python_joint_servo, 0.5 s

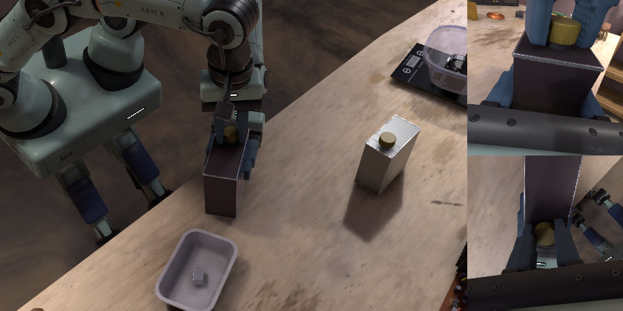R joints -48 44 -33 51 0 90 -117, 430 25 129, 0 0 -100, -66 -75 0, 26. L joints 24 29 28 117 103 44 14, 440 8 59, 53 -84 -11, -85 -53 0, 60. Torso joints 274. Camera 836 -399 724, -46 49 -74, 72 69 1
right.servo_j([-0.842, 0.773, -0.578, 0.884, 0.009, 1.567, -2.038])
right.gripper.move(0.026)
left.servo_j([0.412, 0.512, 0.490, 2.041, 1.798, 0.771, 0.247])
left.gripper.move(0.060)
torso.move(0.274)

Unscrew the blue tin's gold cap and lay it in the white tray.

right.servo_j([-0.806, 0.760, -0.486, 0.862, -0.054, 1.587, -2.588])
right.gripper.move(0.000)
left.servo_j([0.412, 0.512, 0.490, 2.042, 1.798, 0.769, 0.249])
left.gripper.move(0.050)
